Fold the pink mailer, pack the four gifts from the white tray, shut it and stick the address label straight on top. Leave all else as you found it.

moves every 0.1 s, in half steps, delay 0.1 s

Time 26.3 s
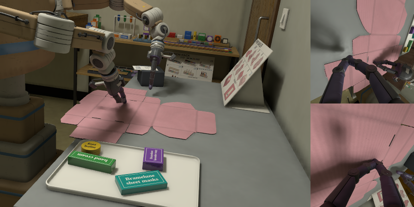C520 R481608536529585544500454589000t500527636i500533656e440533458 L506592574492582443498443418000t500474636i500466656e459513634

Rt500506494 L500530494
L499538490i500511499
Rt500506494i500468495 L496530487i500512499
Ri500470495 L495516477i500511499
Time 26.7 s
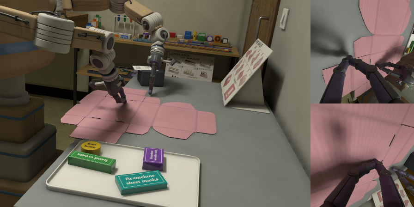C520 R481608536529585544500454589000t500526637i500533656e440533458 L506599572491582443498443418000t500474636i500467656e460517632

Ri500469494 L494504467t500494496i500511499
Rt500507495i500470495 L493500471i500511499
L495500486t500493494i500512499
Rt500507494i500471495 Li500516498
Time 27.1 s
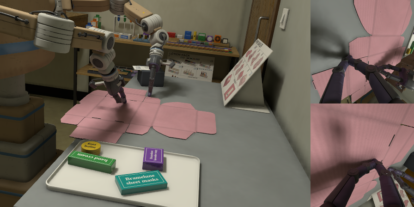C520 R481607537529585544500454589000t500526637i500533656e440533458 L506599568492582444498444417000t500473636i500466656e461517629

Rt500507494 Lt500494495i500519498
Rt500506495 Li500522497
Rt500506494 L496496493i500525497
Ri500470496 L496486493i500527496
Rt500506493 L496476490i500530495
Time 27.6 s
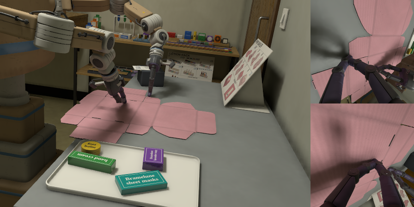C520 R481608537529585544500454589000t500526637i500533656e440533458 L506599568492583444498444417000t500473636i500466656e461517629

L496466490i500533494
Rt500507494i500469495 L496462484i500535493
Ri500470495 L495462480i500534494
Ri500471495 L494462473i500532494
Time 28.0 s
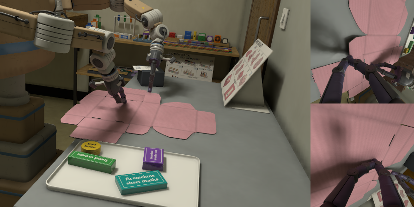C520 R481607537529585544500454589000t500525637i500532657e440533458 L506592567492583444498444417000t500473636i500466656e460513629

Rt500507494i500470494 L493466471i500531495
Rt500508494i500471495 L496474490i500530495
Rt500506495i500470494 L501484516497500500500t500494494i500530496
Rt500507495i500471494 L511500539501472510500i500518499
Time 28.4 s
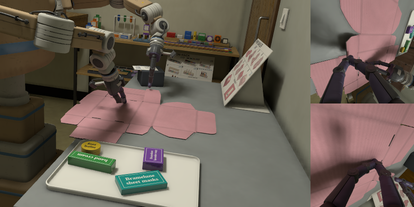C520 R481608536529585544500454589000t500526637i500533656e440533458 L505587565492583444498444417000t500475638i500469656e460510630

Ri500470494 L519514545506440524500i500511500
Rt500506496 L525536539509420533500t500492492
Rt500505495i500470495 L529550528510414534500i500511500
L525552518509410533500t500493493i500510500
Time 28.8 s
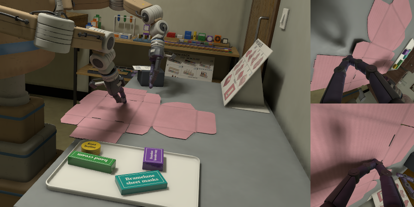C520 R481608537529585544500454589000t500526637i500533656e440533458 L511594573502585447549453426000t500475637i500466657e459516634

L521542508509406530500i500511499
Ri500470496 L514526501502406531500t500494495i500511499
L509514498492408535500e498522507
Rt500505495e506496521 L502496490480438529500t500493494i500512499
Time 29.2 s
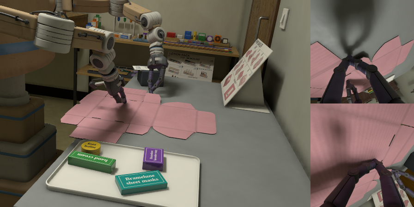C520 R481608536529585544500454589000t500526637i500533656e440534458 L515600574514588454592471473000t500475637i500466657e459522635

L498476477475476517500i500511499
Ri500469495 L496460469473500506500t500494495i500512498
Ri500471495 L496454466473506503500
Rt500506495i500471495 L492458456480506502500t500493495i500511499
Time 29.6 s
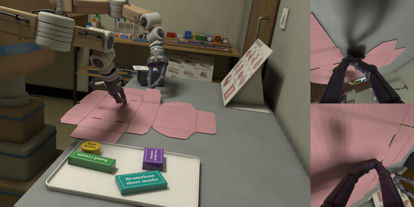C520 R481607536529585544500454589000t500525637i500533657e440532458 L514594569512579440596476487000t500474636i500467656e458523638

Rt500508494i500469494 L491464440
Ri500471495 L489476429501500499500t500494495
Rt500507495 L487490424510498499500
Ri500469494 L487508427513496499500
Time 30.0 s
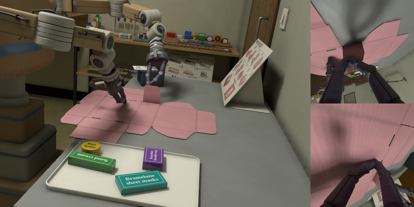C520 R481608536529585544500454589000t500526637i500533656e440532458 L512589555511579439596476486000t500473636i500466656e461522631

Rt500507494i500470494 L489522432514496498500
Rt500505495 L489536447
Ri500470495 L492542461
L495542477
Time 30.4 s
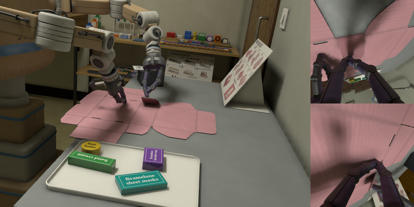C520 R481608536529585544500454589000t500526637i500533656e440532458 L511596544512582445596476486000t500473636i500466656e463524621

Rt500505495 L498530489i500512499
L499518496
L497510500500498500500t500494496i500513499
L501490516500480511500t500494495i500516499
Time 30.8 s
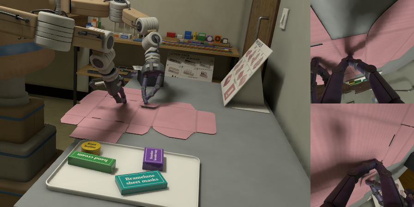C520 R481608537529585543500455589000t500526636i500533656e440532458 L510599542512582444596477487000t500473636i500467656e463526619

L506464538495456527500i500518499
Rt500505496 L509450571490436539500i500515499
L503460595488426549500i500512500
L489478600494428555500t500494494i500511500
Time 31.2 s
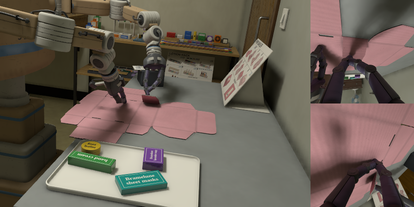C520 R481608536529585544500454589000t500526636i500533656e440532458 L512592555513582445596502527000t500473637i500466656e461525629

L471492592502436558500
L444502563506450551500i500514499
L421508529505464541500i500512499e486500535
Rt500506496i500470494 L406510508506474533500e485506533
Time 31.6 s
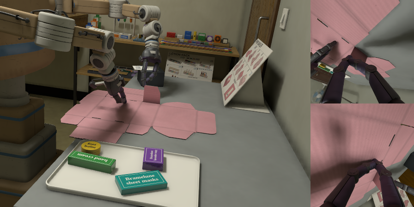C520 R481608537529585544500454589000t500526637i500533656e440532458 L502593568504587450573532560000t500474637i500466656e458525639

L402510498506478527500
L401512493505480526500
Ri500470495 L400512492505482526500t500494495i500514498
Rt500505495 L401512493505482526500i500512499
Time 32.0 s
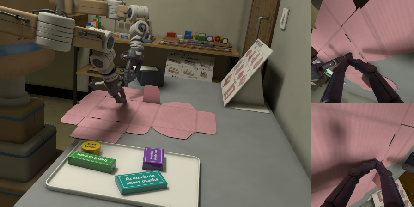C520 R481608537529585544500454589000t500526637i500533656e440532458 L482595568495588453557541572000t500474636i500466656e455528645

L404510493505482526500
Ri500470496 L434506496504486519500
L472502499
Rt500505495
